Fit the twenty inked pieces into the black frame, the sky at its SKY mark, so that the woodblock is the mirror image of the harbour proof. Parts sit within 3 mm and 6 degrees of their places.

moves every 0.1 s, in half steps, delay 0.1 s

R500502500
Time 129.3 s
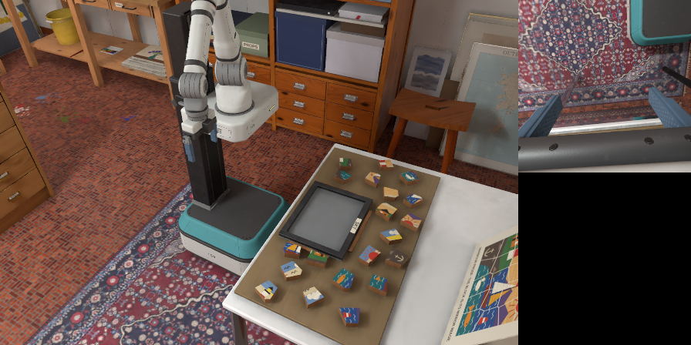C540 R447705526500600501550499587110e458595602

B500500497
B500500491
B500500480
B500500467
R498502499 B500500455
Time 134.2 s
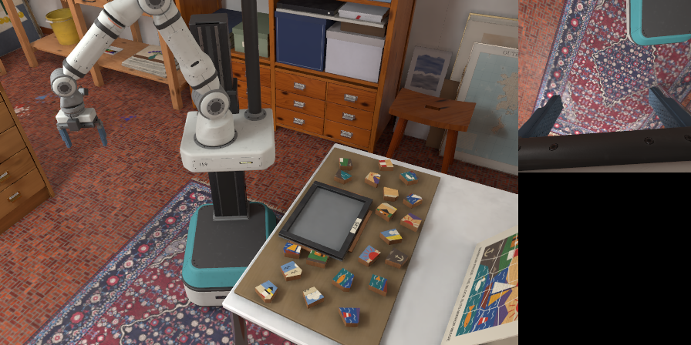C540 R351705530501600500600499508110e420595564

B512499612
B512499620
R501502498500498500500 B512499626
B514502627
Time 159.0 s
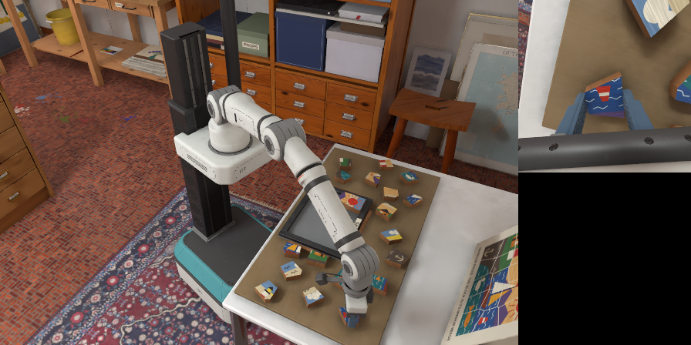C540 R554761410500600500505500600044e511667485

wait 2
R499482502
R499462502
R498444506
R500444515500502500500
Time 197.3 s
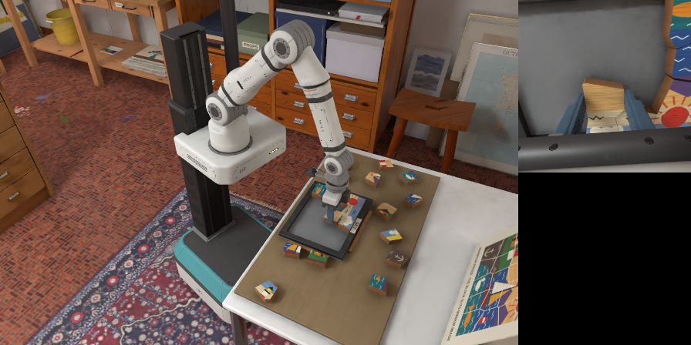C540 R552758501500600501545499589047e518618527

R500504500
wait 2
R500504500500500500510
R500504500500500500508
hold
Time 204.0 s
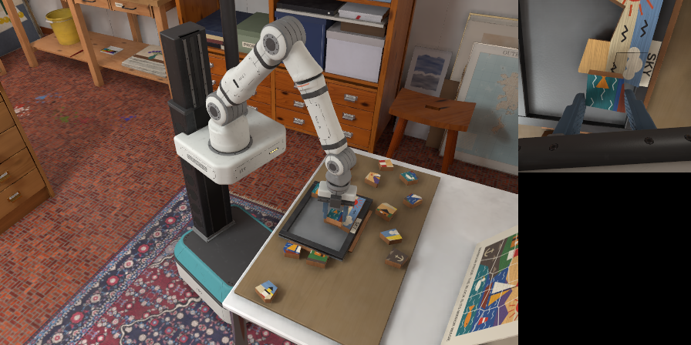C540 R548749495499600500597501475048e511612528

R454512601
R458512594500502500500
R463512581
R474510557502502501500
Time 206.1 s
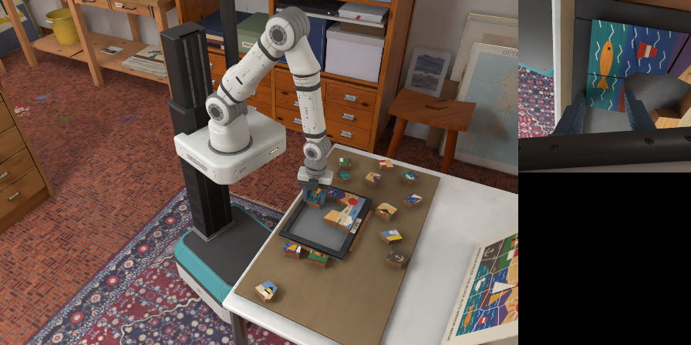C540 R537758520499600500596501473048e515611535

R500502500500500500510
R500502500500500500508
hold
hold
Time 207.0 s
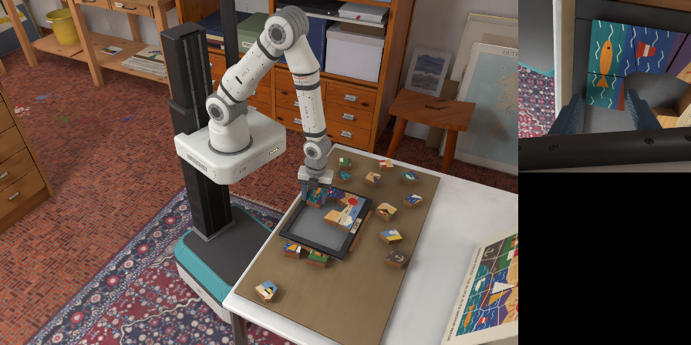C540 R537755520499600500596501473056e512609536

R522458510500496500504
R547472517500490500500
R570488523500486500500
R592500529502482501500
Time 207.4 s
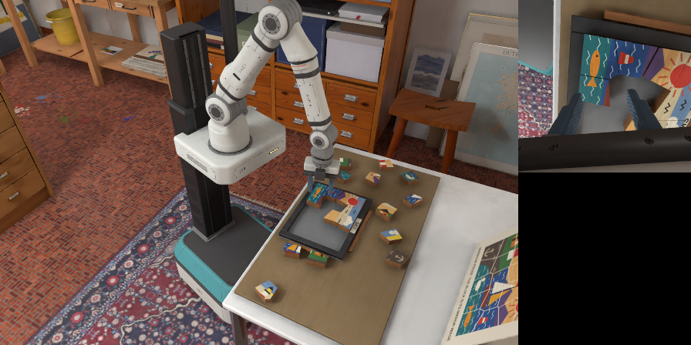C540 R546749523499600500598501479056e512607542

R603502534502478501500
R606502537500478500500
R606502537500478500500
R605502535501478498500
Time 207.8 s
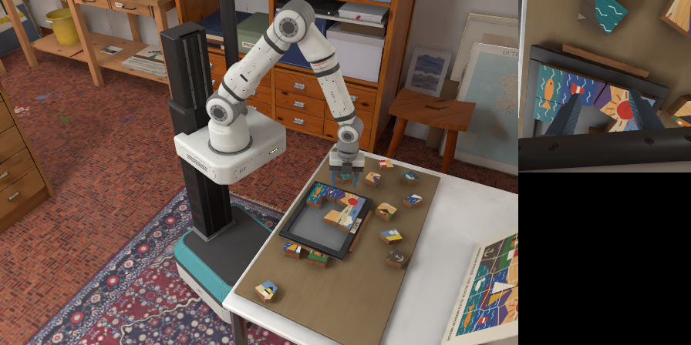C540 R568749531498600500600502495060e522612548

R605502535501478498500
R606500537501478498500
R606502537500478500500
R606504535500478500500
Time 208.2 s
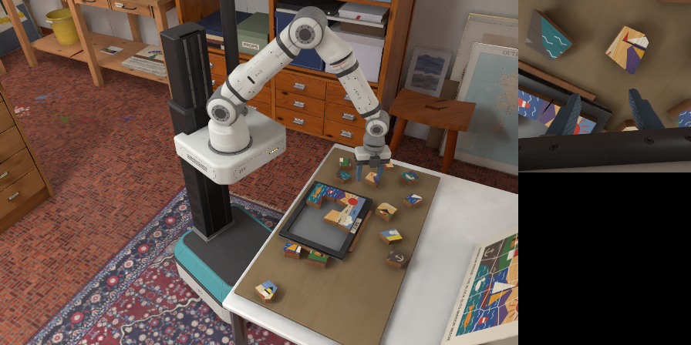C540 R591749538498600500599502511060e533620553

R606506535501478498500
R605510535501480498500
R603514534501480498500
R595516532501480498500
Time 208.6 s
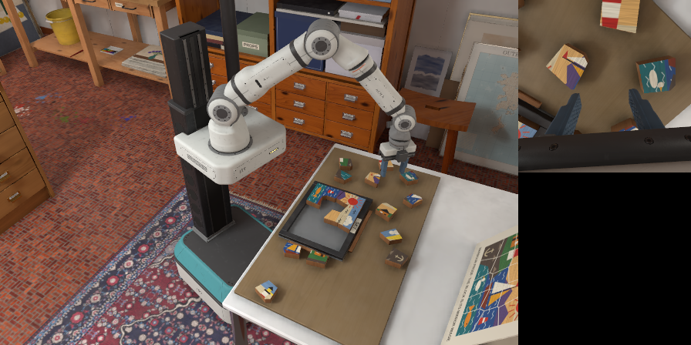C540 R613751546499600500596501527060e544632557

R581514528501484498500
R557510520501488498500
R534508511500492500500
R515506504
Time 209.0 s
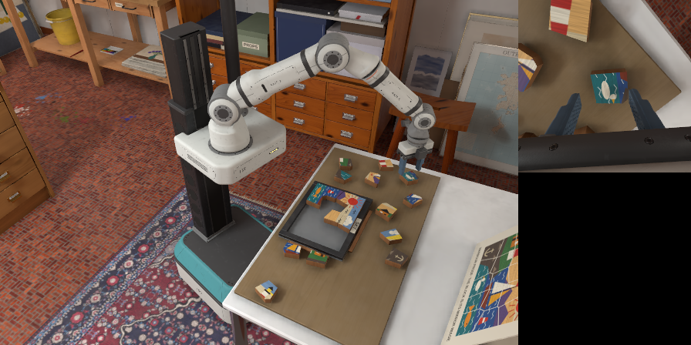C540 R626753550499600500593501536060e550642559

R506504502
R500502500501500498500
hold
hold
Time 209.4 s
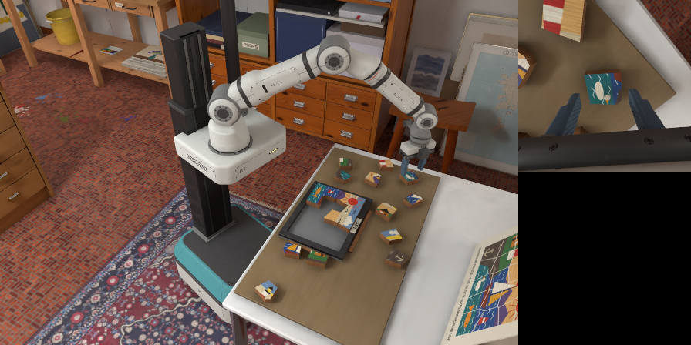C540 R627753550499600500593501536060e551642559

R500516500
R500532500
R500540500
R500534500
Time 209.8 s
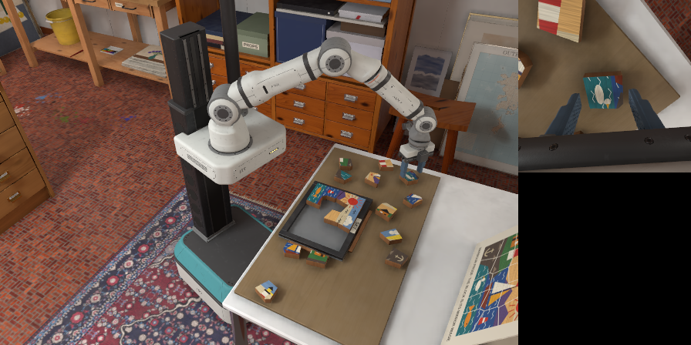C540 R627759550499600500593501536060e552645559

R500520500
hold
hold
R500500500500500500477
hold
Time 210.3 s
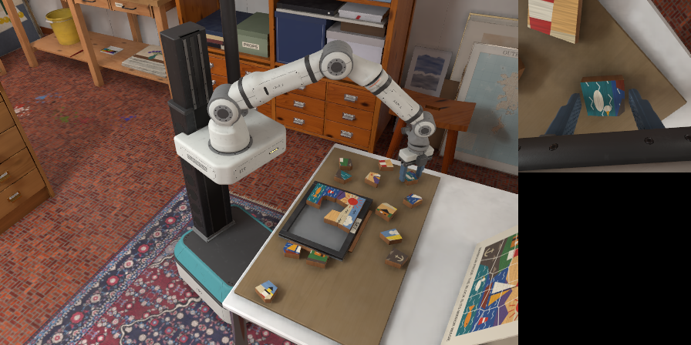C540 R627760550499600500593501536060e553647559

hold
hold
hold
hold
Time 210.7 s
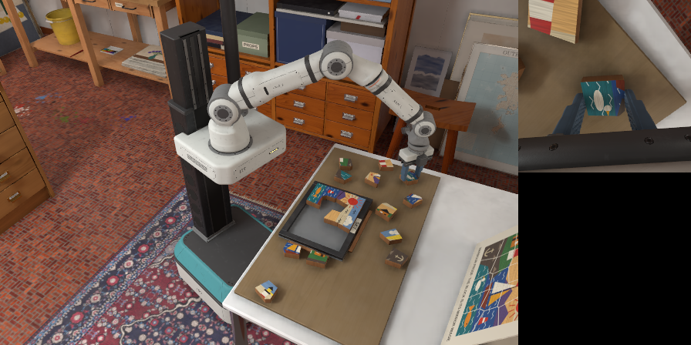C540 R627760550499600500593501536048e553647559

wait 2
R500484500
R498462499
R492446498500502500500
R485444496500504500500
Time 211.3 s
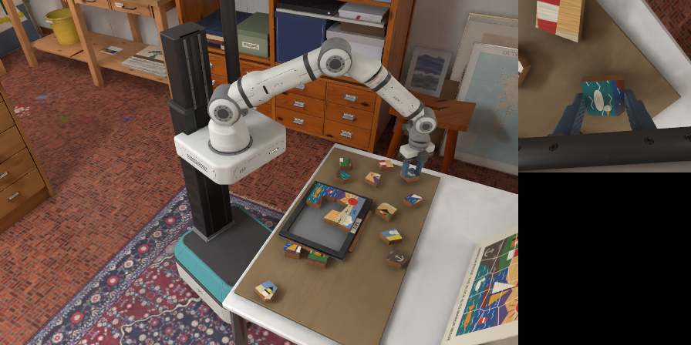C540 R626753550499600500593501536048e551642559

R466462487500510500500
R446484477500516500500
R424498467500522500500
R409502463501526502500
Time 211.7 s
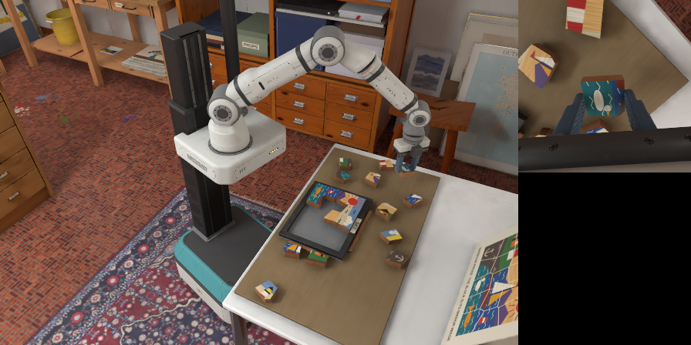C540 R616748546500600500597500525048e544632557

R401502461499528502500
R399502458500528500500
R398502458500528500500
R398502458499528502500
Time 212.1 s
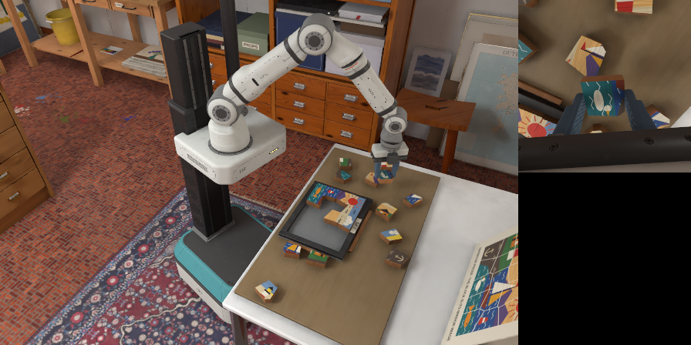C540 R594748537500600500600500505048e534621552

R398502458499528502500
R398502458499528502500
R398502458500528500500
R399502458500528500500
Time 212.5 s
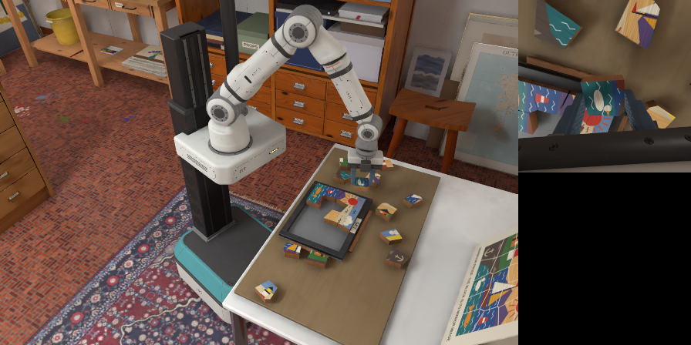C540 R572748528500600500599500484048e523613546

R399504458499528502500
R398506458499528502500
R398510458499528502500
R399512458499528502500
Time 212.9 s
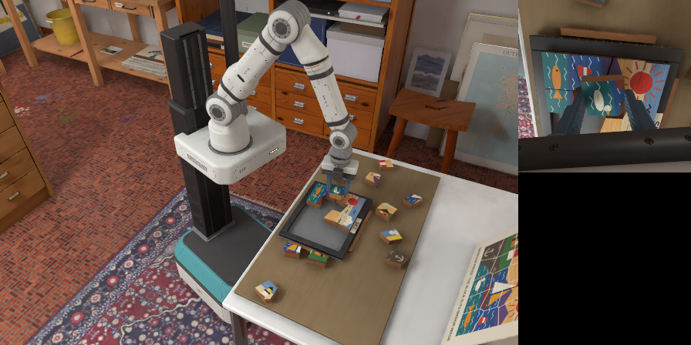C540 R551749519499600501593501464048e514609540

R411512461499526502500
R422512466499522502500
R444510477498516499500
R466508487498510499500
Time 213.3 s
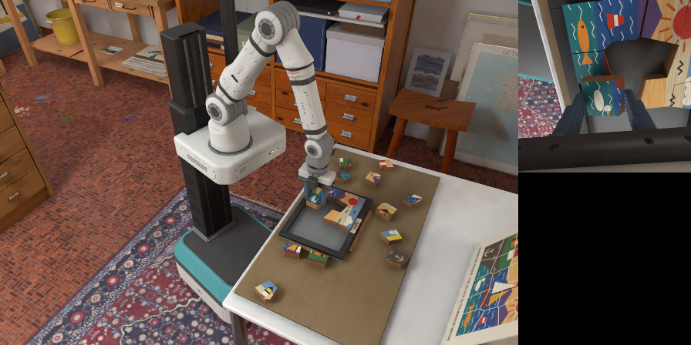C540 R534751512499600501586501449048e507607534

R485506494
hold
hold
hold
R500504500
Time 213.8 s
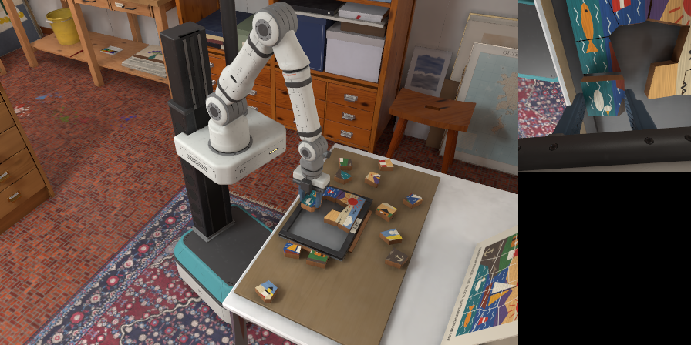C540 R533751511499600500585501447048e506607533

R500508500
R500518500
R500524500
R499528502
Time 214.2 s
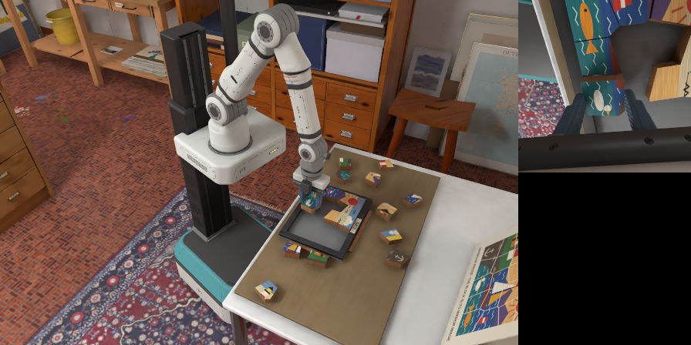C540 R532754511499600500585501447048e508609531

R499524502
R499518502
R499512502
R499508502
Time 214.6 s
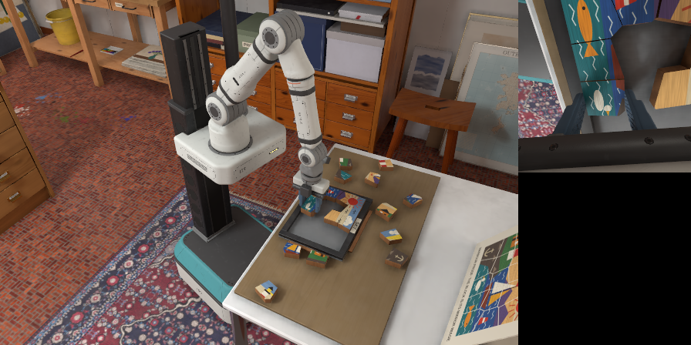C540 R532758511499600500585501447048e511611530

hold
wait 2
R500502500500500500510
R500502500500500500508
hold
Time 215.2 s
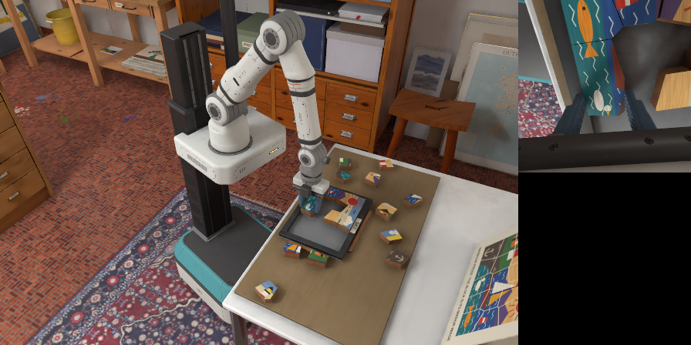C540 R532758512499600500585501447052e511612529

hold
hold
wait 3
R500488500
R500472500
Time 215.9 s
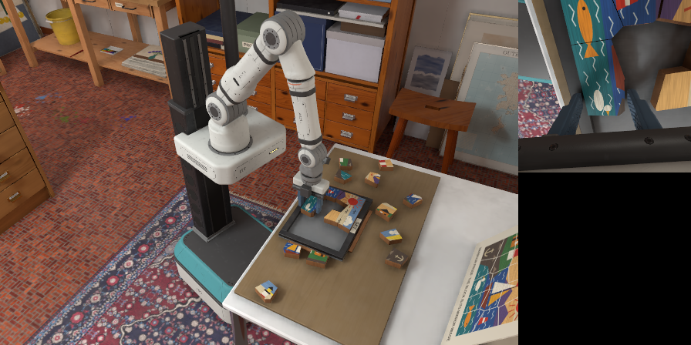C540 R533757511499600500585501448056e510611530

R508460502500496500500
R520458503500492500507
R545472504500484500500
R565488505500476500500
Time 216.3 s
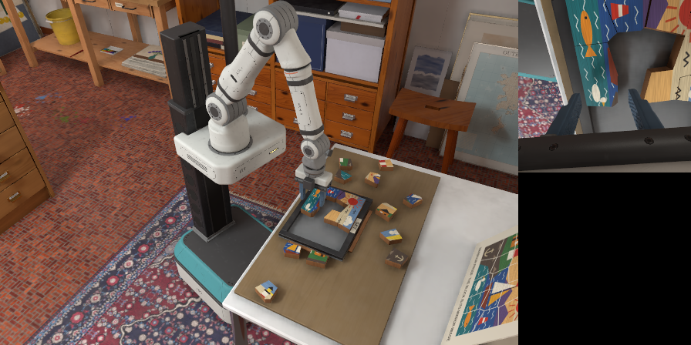C540 R537749512499600500588501453063e507607535

R581500508502468501500
R589502510500464500500
R592502511501464498500
R594502511501464498500
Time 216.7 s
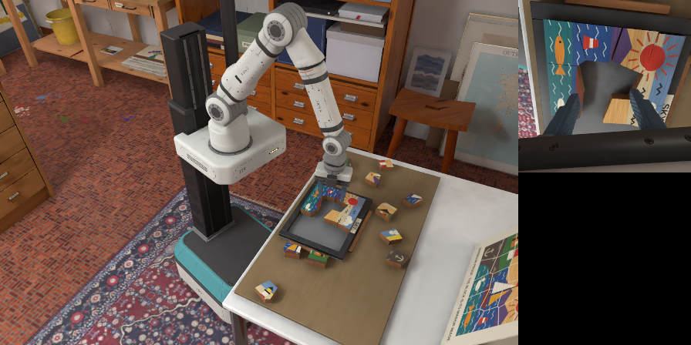C540 R555749514499600500597501476063e515611538

R595502509500464500500
R595502509500462500500
R594500511501462498500
R592502511501464498500
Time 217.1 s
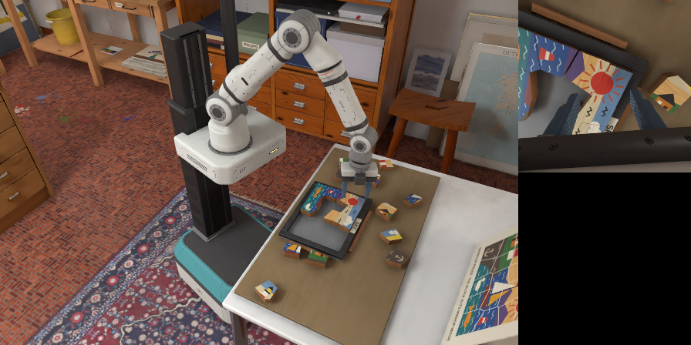C540 R575749516499600500600501504063e525617540

R592502511500464500500
R595502509500464500500
R595504509501464498500
R593506509501464498500
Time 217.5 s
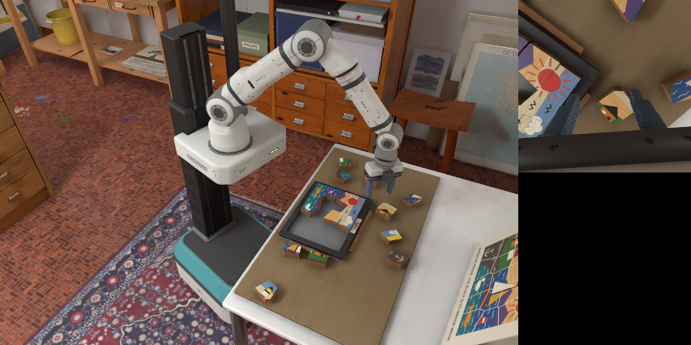C540 R596749518499600500595501530063e535625542

R593510509500462500500
R592514511500464500500
R584516511501468498500
R571514507501472498500
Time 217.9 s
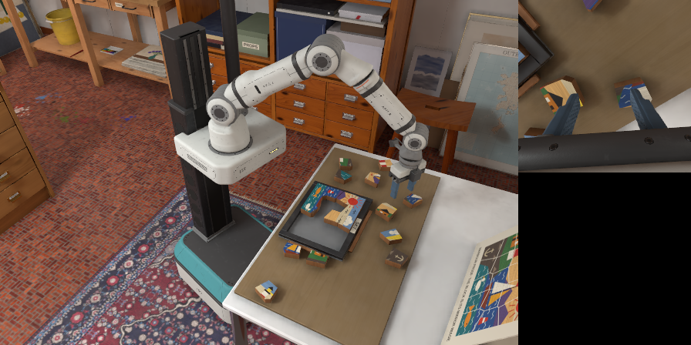C540 R615751520499600500584501554063e544638543

R550512505501480498500
R532510503501488498500
R514504502
R504502501498498499500
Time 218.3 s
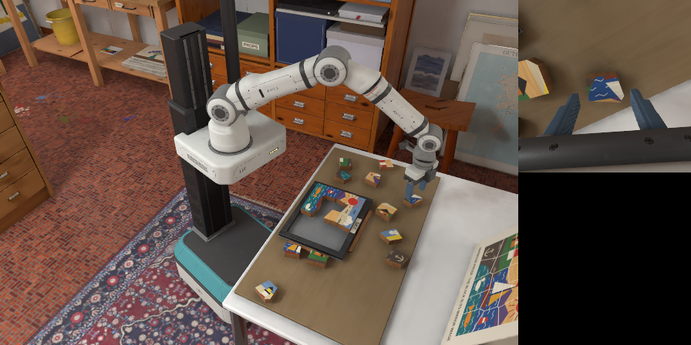C540 R622753521499600501578500562063e548644543

hold
R500502500500500500500
R498504499
R498518499
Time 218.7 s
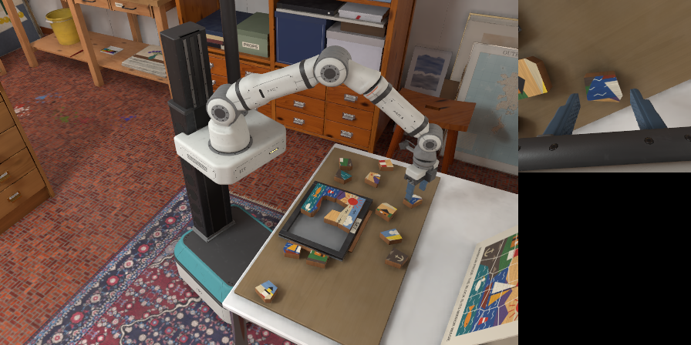C540 R622753521499600500578501563063e548644543

R500532500
R502538501
R500534500
R498520499
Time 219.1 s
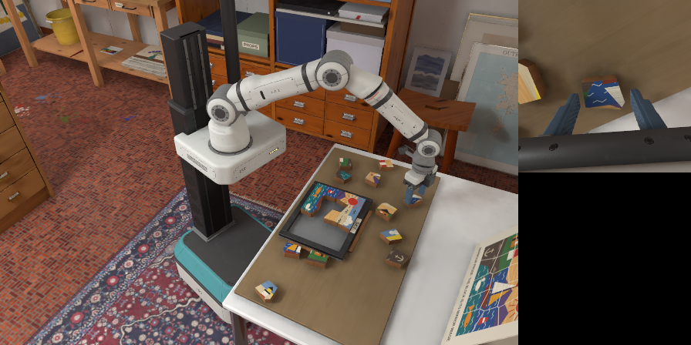C540 R622760521499600500578501562063e550648543

R500508500
R500502500
R500502500500500500476
hold
hold
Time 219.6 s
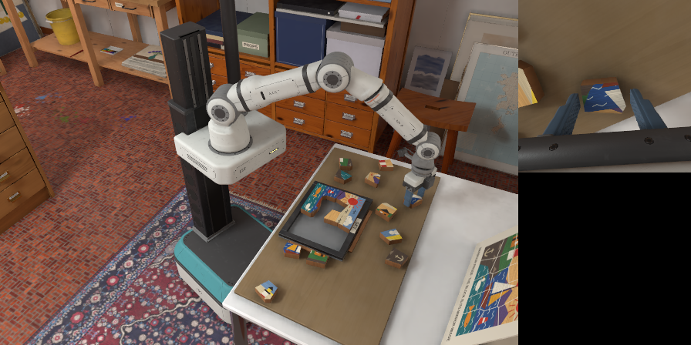C540 R622761521499600500578501562063e550648543

hold
hold
hold
hold
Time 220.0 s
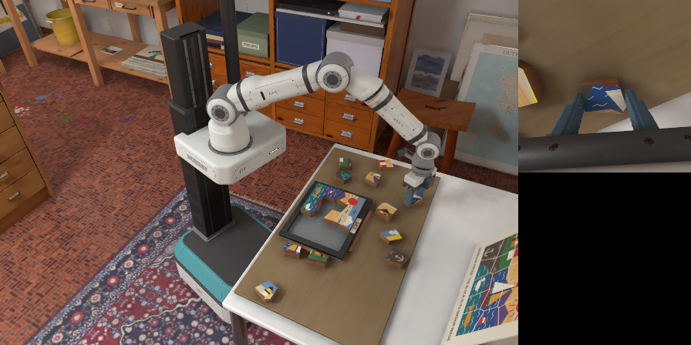C540 R622761521499600500578501562051e550648543

hold
R499482502
R498462501
R494446500500498500500
R484444498
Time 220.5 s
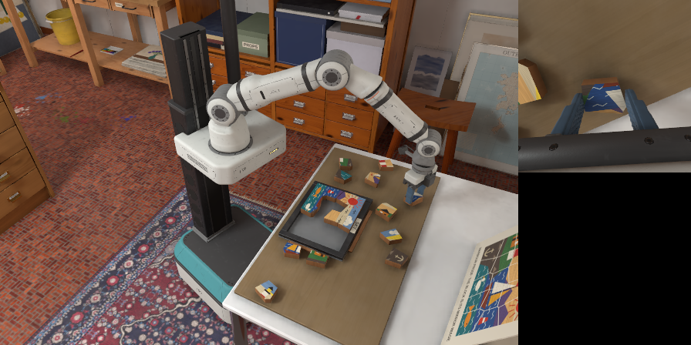C540 R622754521499600500578500563051e548644543

R465462492500496500500
R443484489500494500500
R417498484500490500500
R399502481500488500500
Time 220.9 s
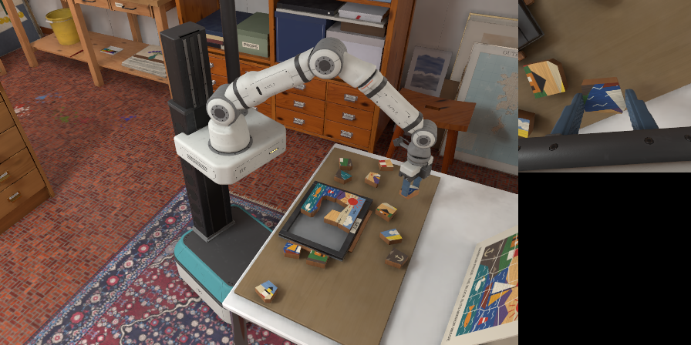C540 R613748519500600500576500566051e541633542

R391502483500486500500
R389502480499486502500
R389502480499488502500
R389502480499488502500
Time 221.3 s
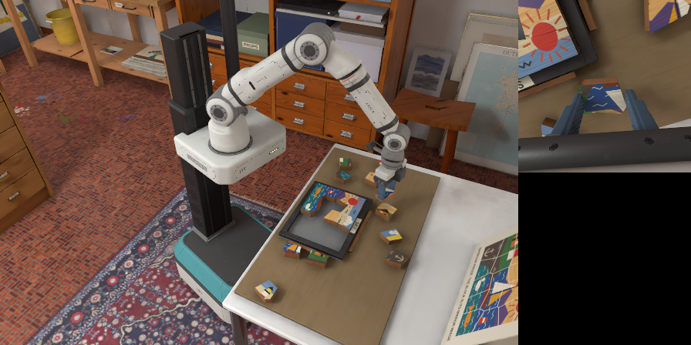C540 R590748515500600500569500573051e530621540

R389504480499486502500
R389506480499486502500
R389510480500488500500
R391512481500488500500
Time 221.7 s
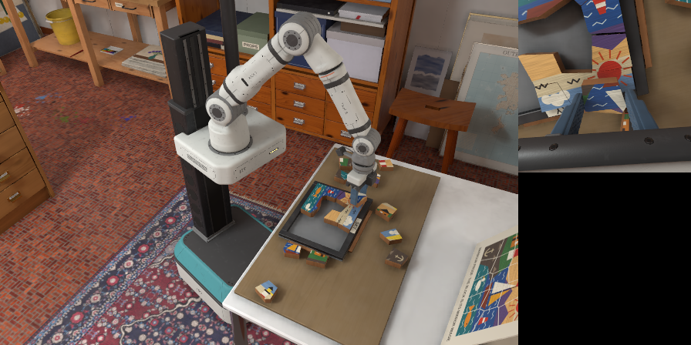C540 R564749510500600500560500580051e519614536

R401512483499488502500
R415512485499490502500
R441510490499492502500
R463508492
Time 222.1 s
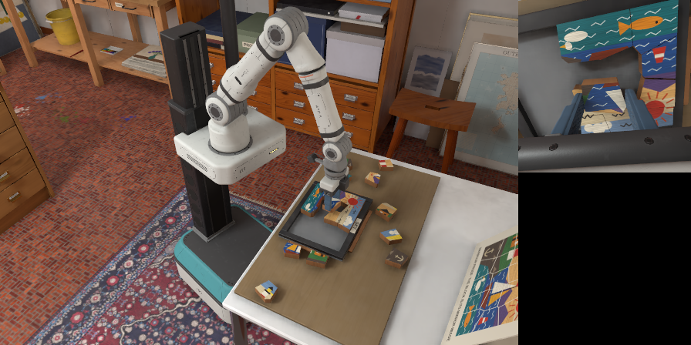C540 R546751507500600500554500584051e512610533

hold
R494504498
hold
hold
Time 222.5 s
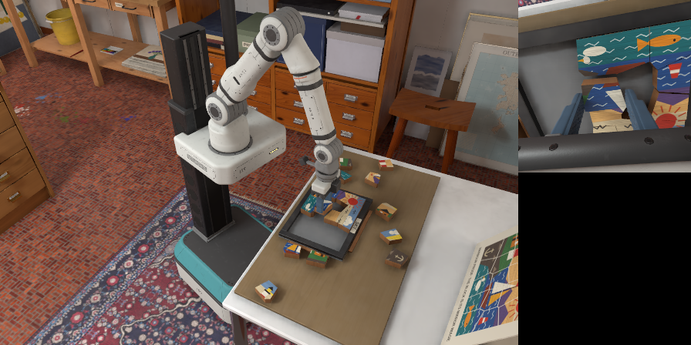C540 R544751507499600500554500584051e511610532

R500504500
R500508500
R500518500498500499500
R500524500
R500526500
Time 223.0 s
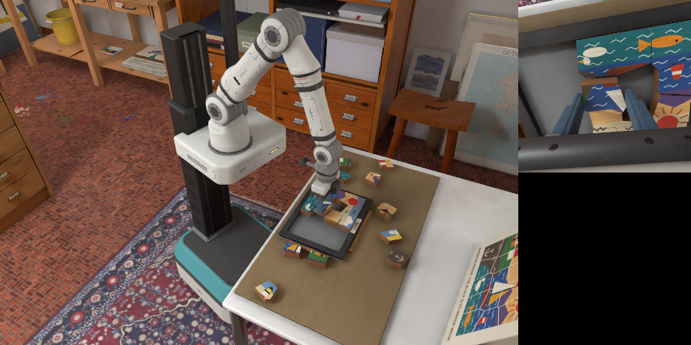C540 R544754507499600499554501584051e513612531

R500526500
R501520498
R500512500
R500506500
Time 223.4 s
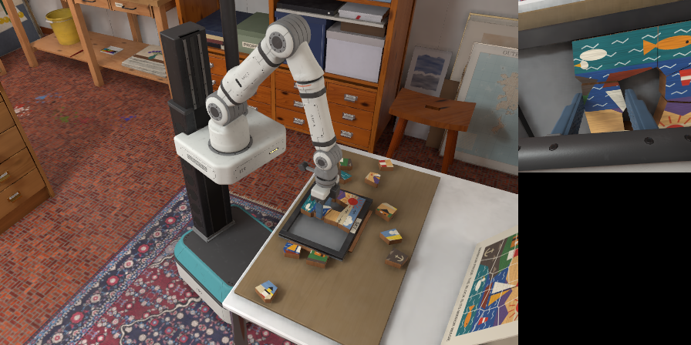C540 R544758506499600499554501584051e515615529

hold
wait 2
R500502500500500500510
R500502500500500500508
hold
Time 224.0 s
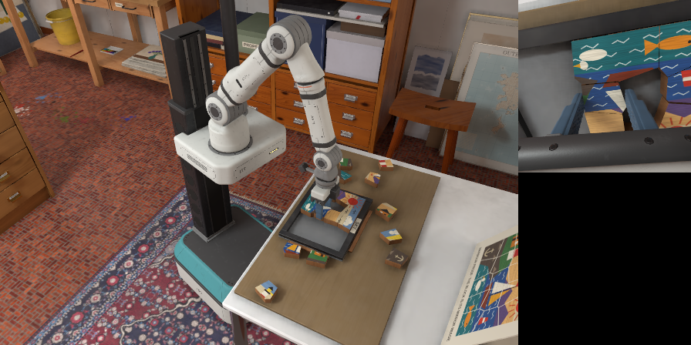C540 R544758507499600499554501584052e515615529

hold
hold
hold
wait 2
R500488500
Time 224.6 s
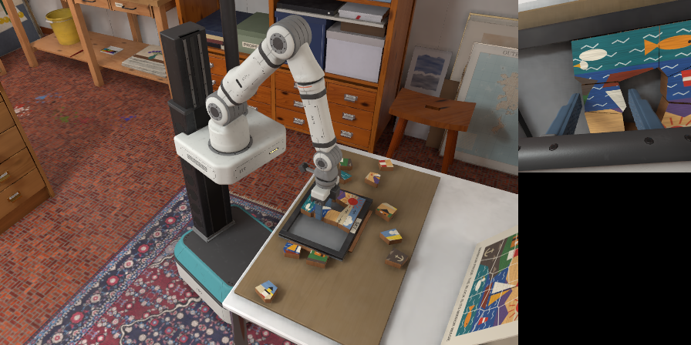C540 R544758506499600499554501584059e515615529

R501472502
R506458508500506500500
R517458515500514500500
R533472530500528500500
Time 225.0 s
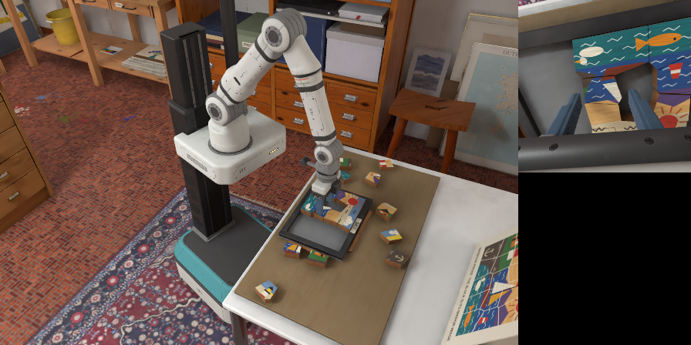C540 R546750509499600499560501580059e511610534

R550490545502542501500
R566500555502552501500
R572502561501558498500
R575502566501560498500
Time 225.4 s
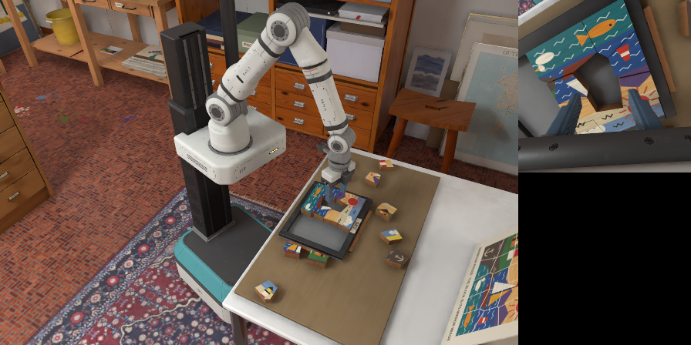C540 R558749519499600499583501556059e517611541

R575502566501562498500
R575504566502562499500
R575506566502562499500
R576510564500562500500
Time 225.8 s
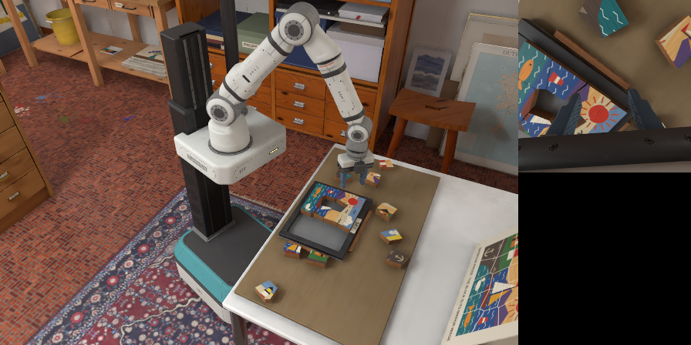C540 R574749533499600500599501514059e525614549

R574514564500562500500
R569514558501556498500
R559512551502548499500
R540510536502534499500
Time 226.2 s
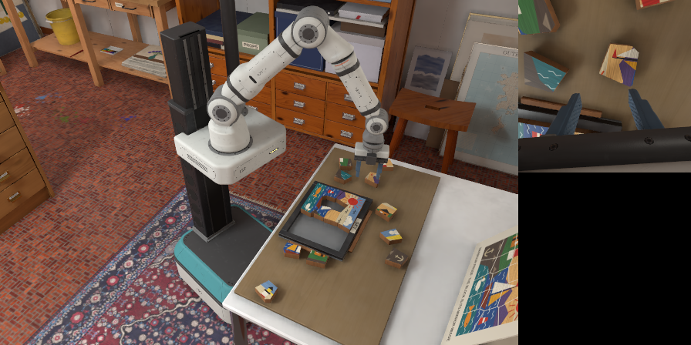C540 R589752545499600500596501473059e534620556

R525508521501520498500
R512506509501510498500
hold
hold
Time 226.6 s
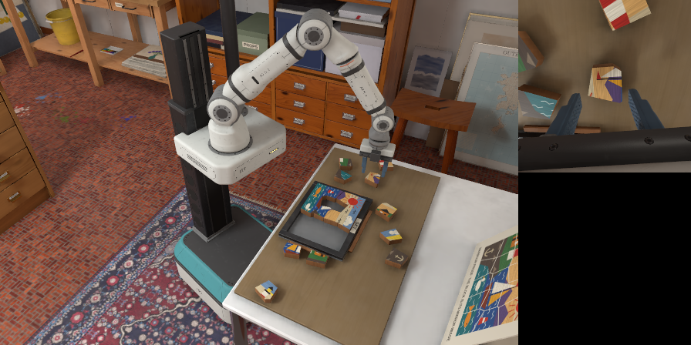C540 R592753548499600500593501464059e535622557

hold
R498516499
R498530501
R498534501
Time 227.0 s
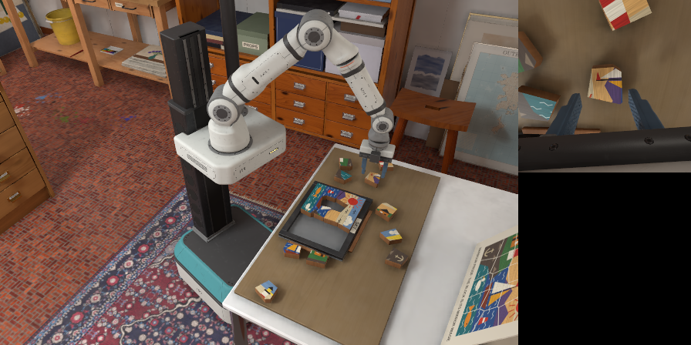C540 R592756548499600501593501464059e537623557

R500528500
R500518500
hold
hold
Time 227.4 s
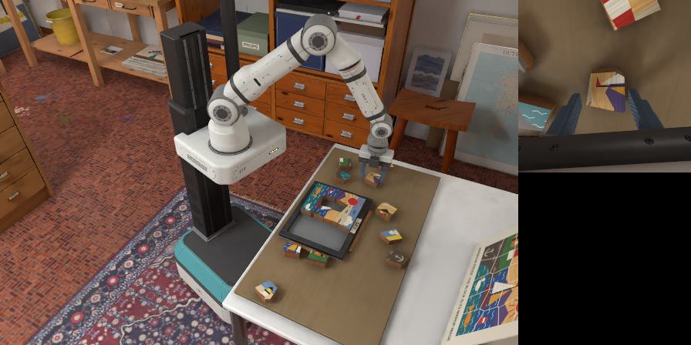C540 R592759548499600500593501464059e539625557

R500500500500500500478
hold
R500502500
hold
hold
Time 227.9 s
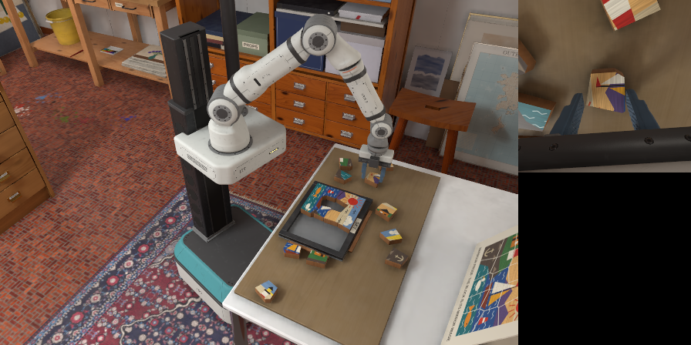C540 R592759548499600500593501464050e539625557

hold
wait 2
R500484500
R500464500
R496448499500496500500
